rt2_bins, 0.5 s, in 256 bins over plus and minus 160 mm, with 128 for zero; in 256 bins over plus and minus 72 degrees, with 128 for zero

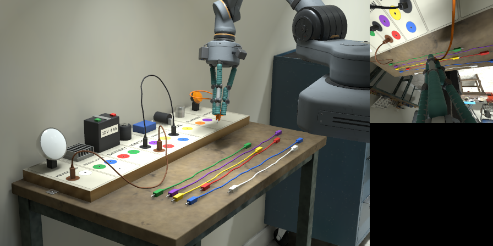R 481 -167 123, -10 34 -94, 18 -92 -35, 14. Base. Camera -179 1340 585, 44 -85 -29, -89 -46 1

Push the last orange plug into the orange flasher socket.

0 139 66 144 75 118 123 255 128 128 128
